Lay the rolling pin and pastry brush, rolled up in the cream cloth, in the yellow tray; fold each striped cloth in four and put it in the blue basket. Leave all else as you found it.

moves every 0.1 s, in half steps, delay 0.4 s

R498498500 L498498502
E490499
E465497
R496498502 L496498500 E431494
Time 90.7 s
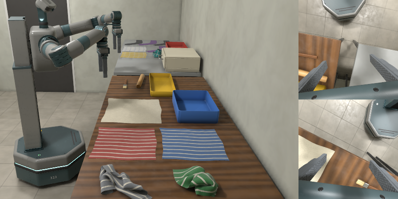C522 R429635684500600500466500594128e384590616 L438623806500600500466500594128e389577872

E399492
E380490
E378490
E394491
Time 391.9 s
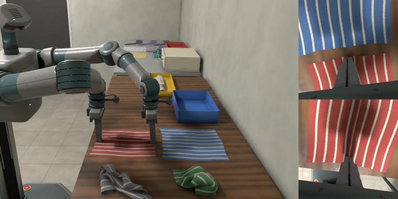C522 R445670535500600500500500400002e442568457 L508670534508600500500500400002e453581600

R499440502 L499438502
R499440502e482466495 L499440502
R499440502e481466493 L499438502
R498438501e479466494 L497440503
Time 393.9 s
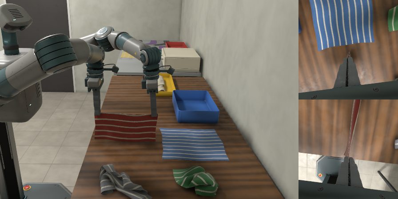C522 R445636535500600500500500400002e431549454 L509636535509600500500500400002e448563601

hold
hold
hold
hold
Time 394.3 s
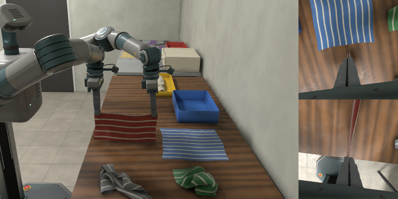C522 R445636535500600500500500400002e431549454 L509636535509600500500500400002e448563601

hold
hold
hold
hold
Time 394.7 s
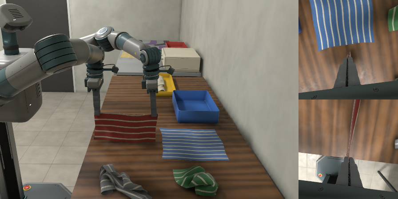C522 R445636535500600500500500400002e431549454 L509636535509600500500500400002e448563601

hold
hold
hold
hold
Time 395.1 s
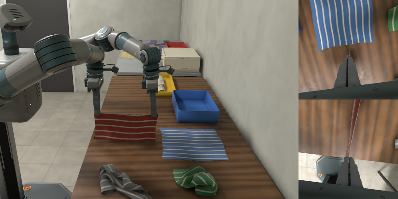C522 R445636535500600500500500400002e431549454 L509636535509600500500500400002e448563601

R498502513498500501500 L499502511498500499500
R499506523494500500500 L498506521494500500500
R499514538490500501500 L499512538489500499500
R500518548485500500500e533486584 L498518549485500500500
R499524552484500501500 L495524554484500501500
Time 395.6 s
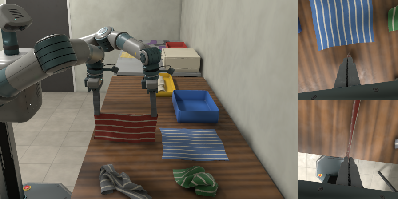C522 R445636535500600500500500400002e431549454 L509636535509600500500500400002e448563601

R499528552483500499500 L495530552484500501500
R498534549485500498500 L495534547484500501500
R499538546487500498500 L497538545485500500500
R497540545487500500500 L497538545485500500500
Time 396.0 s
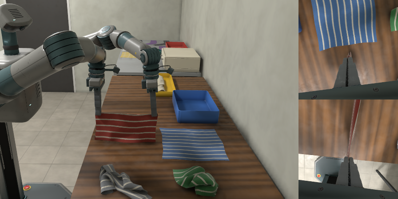C522 R446639541500600493500493400002e437547466 L509639541509599493500493400002e450563613

R497542545487500500500 L497540545485500500500
R497542545485500500500 L497540545485500500500
R499542544487500500500 L497540545485500500500e501528566
R498542542487500500500 L498540542485500500500
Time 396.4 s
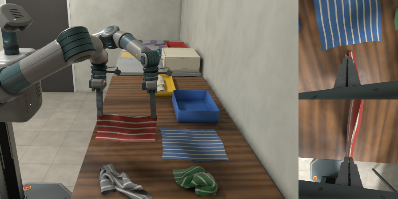C522 R446645549500599484500484401002e442547481 L509645549509598484500484401002e452566627

R498542542487500498500 L498542542485500500500
R498542542487500498500 L497542540487500500500
R498542542487500498500 L496542543487500500500
R497542540487500500500 L498542542487500500500
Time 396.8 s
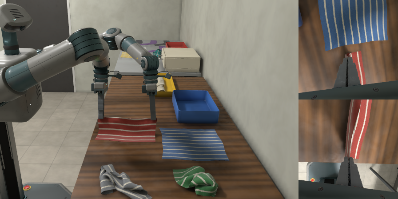C522 R446653556499597476500476403002e446551496 L509652556509597476500476403002e452570639

R497542540487500500500 L496542543487500500500
R498542542489500499500 L497542540489500499500
R497542540491500498500 L497542540490500501500
R496538535494500500500 L498536536
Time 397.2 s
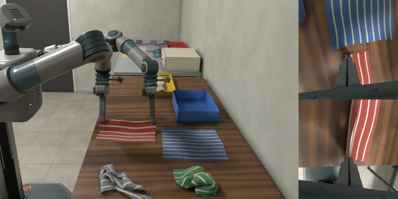C522 R446660563500595469500469405002e449555510 L508660563509595469500469405002e451576649

R498530528 L498530528496500499500
R497518518 L496516516
hold
R498500501
